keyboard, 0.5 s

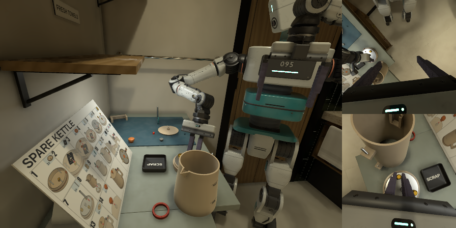R 99 412 547, -18 90 -40, -91 0 41, 17. L 359 123 503, 0 100 0, 92 0 -40, 128. Base. Camera 1261, 2 35 94, 100 -5 0

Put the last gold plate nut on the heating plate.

R> z15
